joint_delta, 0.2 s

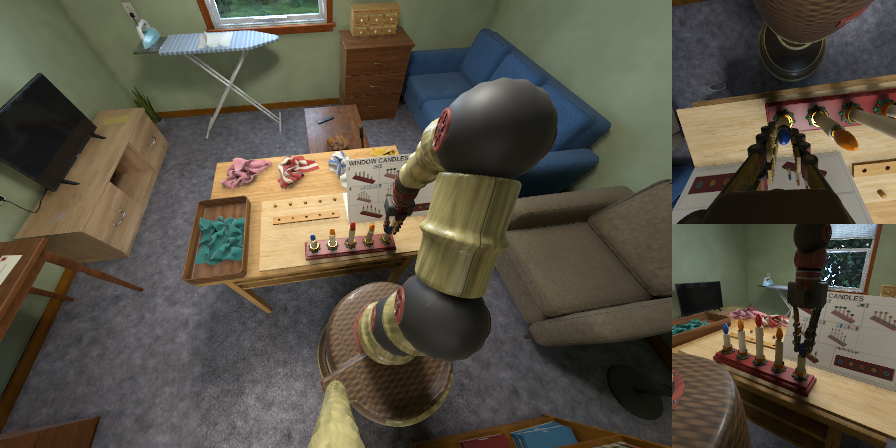R joints 38 -4 38 115 0 30 166, 341 -241 150, 0 0 -100, 40 91 0, 20. Torso joints 249. Camera 35 158 925, 46 -23 -85, -45 -89 0

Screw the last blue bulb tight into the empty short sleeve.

R501501500499501501506494
